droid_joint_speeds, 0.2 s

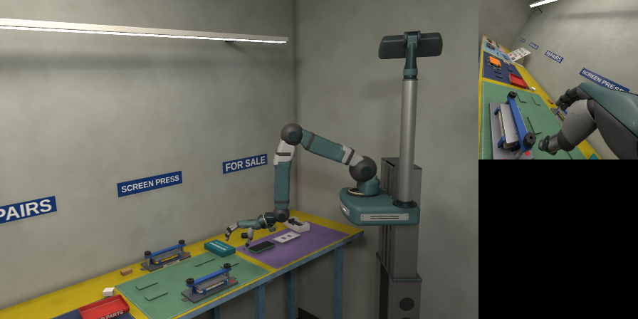R joints -2 55 122 -65 10, 616 44 183, 50 12 -86, 86 -10 49, 70, tips 15 4 124, 21 89 125, 4 89 125. Torso joints 873. Base. Camera 465 1653 871, 7 -98 -19, -100 -7 -4

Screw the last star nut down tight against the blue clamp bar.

[-0.03, -0.02, 0.22, -0.49, -0.48, 0.27, 0.000, 0.000, 0.000, 0.000, 0.000, 0.000, 0.000, 0.000, 0.000, 0.000, 0.000, 0.000, 0.00]
